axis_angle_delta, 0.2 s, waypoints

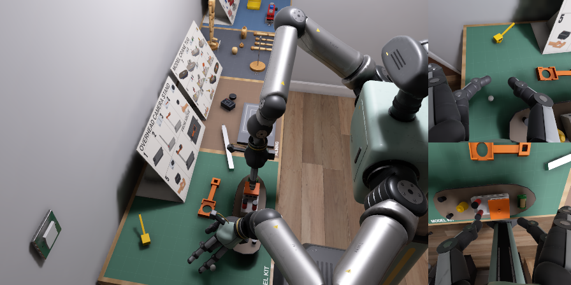R 418 2 184, -1 0 -100, 0 -100 0, 64, tips 0 -41 144, 23 100 132, 0 40 147, -23 102 129. L 534 238 144, 69 -11 -71, -17 -99 -2, 29, tips 0 24 144, 23 -100 132, 0 -23 146, -23 -102 130. Base. Camera 407 836 1188, 12 -69 -72, -98 -19 1

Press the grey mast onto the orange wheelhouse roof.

right position: -0.1 0.2 0.0; rotation: -0.95 -0.25 0.17 0.1; gripper: 6.4; thumb: 0.0 0.0 0.0; index: 0.0 0.3 -0.3; middle: 0.0 0.0 0.0; ring: 0.0 0.0 0.0
left position: 0.0 0.2 0.0; rotation: -0.98 -0.19 0.03 0.2; gripper: 2.9; thumb: 0.0 0.0 0.0; index: 0.0 -0.3 -0.3; middle: 0.0 -0.1 0.0; ring: 0.0 0.1 0.0
base: -0.7 2.8 -2.2
